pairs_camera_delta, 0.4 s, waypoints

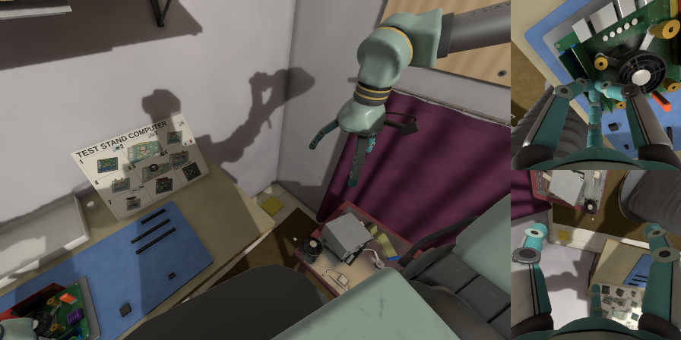R 220 -33 499, 0 70 71, -90 31 -31, 142, tips 0 -82 147, 71 41 147, -71 41 147. L -497 419 466, -6 72 69, -69 -53 49, 0, tips 0 6 145, 6 -5 146, -4 -5 145. Base. Camera 1478, 0 -70 -71

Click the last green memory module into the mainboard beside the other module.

R: position x=+1 y=+0 z=+0 | L: position x=+1 y=+11 z=+10 rotation rx=-0.1 ry=+0.1 rz=+0.0 grip=+32 thumb thumb_x=+0 thumb_y=-23 thumb_z=-16 index index_x=-30 index_y=+19 index_z=-28 middle middle_x=+27 middle_y=+19 middle_z=-26 | base forward=+0 left=+0 turn_left=+0.0
